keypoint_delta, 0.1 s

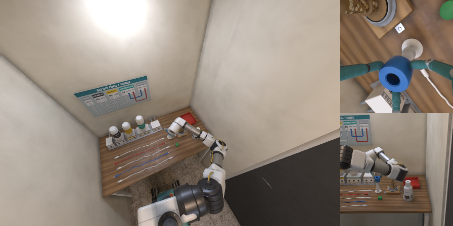R -1 1072 581, -12 91 40, -70 21 -69, 52, tips 0 -32 199, 28 16 199, -28 16 199. Base. Camera 1211, 0 79 61, 100 0 0

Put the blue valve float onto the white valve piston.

R500527499489503490511497511t500512497i484491496m516489495
